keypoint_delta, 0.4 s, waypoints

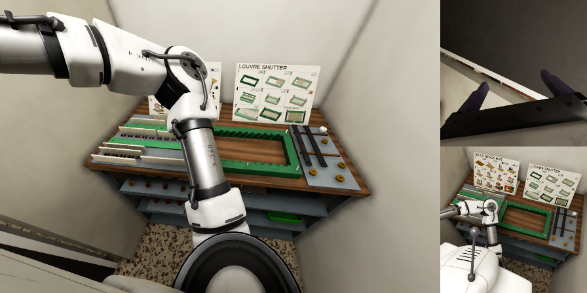R -518 88 26, -88 45 -12, -34 -80 -49, 110. Base. Camera 1341, 0 72 70, 100 0 0

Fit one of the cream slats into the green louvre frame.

R543544508672559459531647578
